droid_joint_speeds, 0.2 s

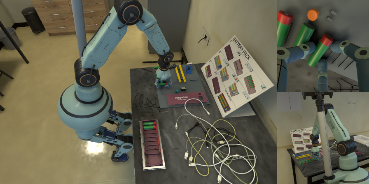R joints -13 24 119 -5 27 108, 383 99 23, 0 0 -100, 0 -100 0, 31, tips 0 -23 146, 21 12 146, -21 11 146. Torso joints 185. Base. Camera 213 -659 880, 1 64 -77, 100 -6 -5

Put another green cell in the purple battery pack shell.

[0.00, 0.00, 0.00, 0.00, -0.01, 0.01, 0.81, 0.000, 0.000, 0.000, -0.018, -0.009, 0.002, 0.016, -0.008, 0.005, 0.000, 0.000, 0.000, 0.00]
